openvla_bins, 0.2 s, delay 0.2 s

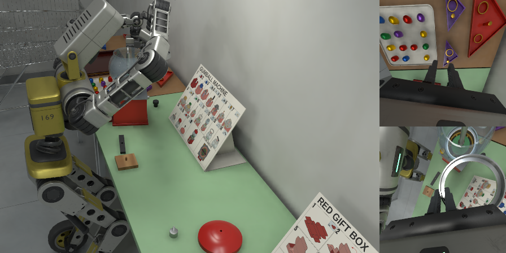R -174 -273 1599, -33 76 56, 51 -36 78, 11. L -269 -345 2088, -6 84 54, 99 -2 14, 26. Base. Camera 1024, 5 -84 -54

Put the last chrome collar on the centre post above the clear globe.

104 117 149 139 101 122 0 128 128 128 128 128 128 61 128 128 128
